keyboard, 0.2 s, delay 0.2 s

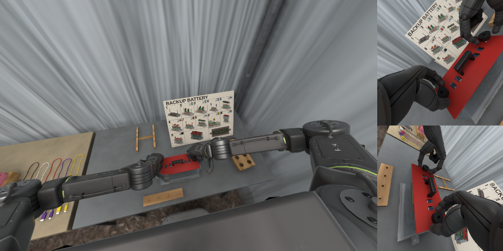R 30 605 257, 0 100 0, -86 0 52, 30, tips 13 18 104, 20 61 105, 5 60 105, -8 34 55, -18 33 50. L -135 606 222, 0 100 0, -5 0 -100, 30, tips 13 -18 105, 20 -61 106, 5 -61 106, -8 -34 55, -18 -33 50. Base. Camera 753, 0 80 61, 100 0 0

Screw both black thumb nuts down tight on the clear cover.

R> q10 L> e1 x1
